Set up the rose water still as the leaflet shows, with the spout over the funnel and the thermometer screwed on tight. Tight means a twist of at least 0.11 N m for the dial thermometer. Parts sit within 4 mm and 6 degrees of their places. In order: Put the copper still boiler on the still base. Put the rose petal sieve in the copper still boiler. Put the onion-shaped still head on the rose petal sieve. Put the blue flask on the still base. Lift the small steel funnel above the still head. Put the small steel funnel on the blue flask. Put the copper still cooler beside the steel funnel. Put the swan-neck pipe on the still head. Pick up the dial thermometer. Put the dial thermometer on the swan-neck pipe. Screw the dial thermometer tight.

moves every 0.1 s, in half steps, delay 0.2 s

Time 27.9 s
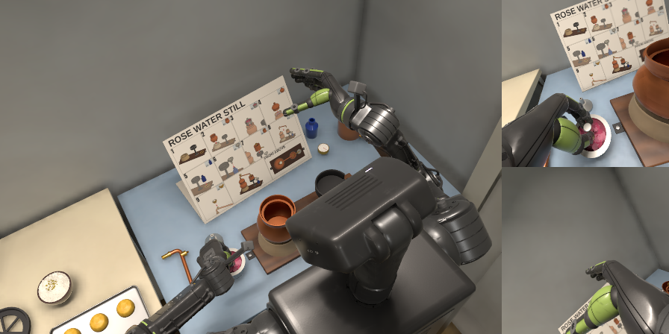C554 R508693442406526519518493598096t515488623i521606624m504606625r487607622l472604602e584750410 L460800391526594520559501420011t515467624i524442625m506441625r490460564l479461558e415737303

L499464498r500500497l500500498
L501456498e488478503
L501462498t501489497i499505498r500500497l500499498e489478505
L502474499t501487496i499506498m500506497l500499498
L502486499r499499498l500499498
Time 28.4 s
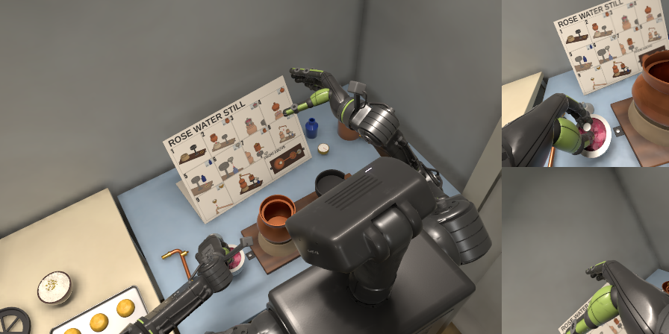C554 R508693442406526519518493598096t515488623i521606624m504606625r487607622l472604602e584750410 L460794391526594520559501420011t515467624i524442625m506441625r491460560l479460554e413734303

hold
Ll500499499
Lr500499499l500499499
L502494499
L504482501
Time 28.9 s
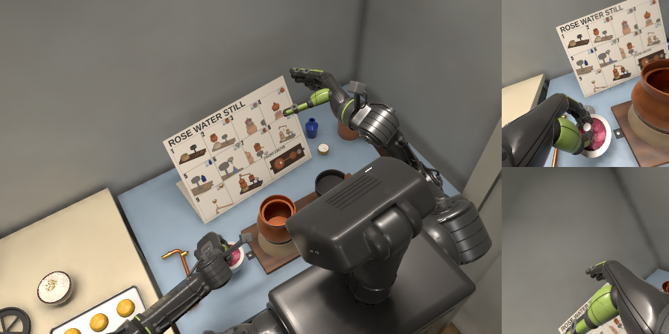C554 R508693442406526519518493598096t515488623i521606624m504606625r487607622l472604602e585750410 L460790391526594520559501420010t515467624i524442625m506441625r490459557l478459552e412732304

L510464505500502500500i498507498r500498499
L517442509500506500500
L525420513501508502500
L530406516501510502500e492464542
L535402519498514501500
